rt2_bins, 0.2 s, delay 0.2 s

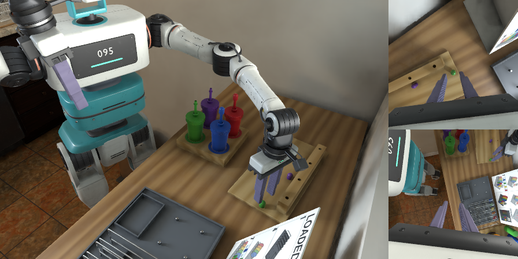R 359 -156 1228, 0 18 -98, 100 -1 0, 36. L 643 211 913, 0 0 -100, -5 -100 0, 40. Base. Camera 956 -281 1578, -63 47 -62, 60 80 1

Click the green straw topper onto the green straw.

0 128 128 128 128 128 128 183 129 128 116 128 128 128 176 128 128 128
